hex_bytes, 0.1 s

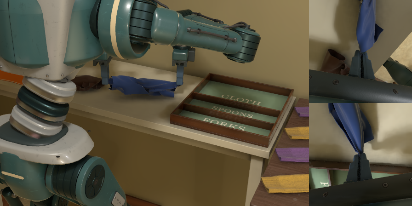R 91 656 1413, -2 100 -1, 14 1 99, 3. L -157 660 1420, 1 100 -1, -15 -1 -99, 3. Base. Camera 719, 0 46 89, 100 -1 0

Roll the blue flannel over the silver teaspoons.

7F9802802800800800F887F88047FC7F88027F1F87800800800
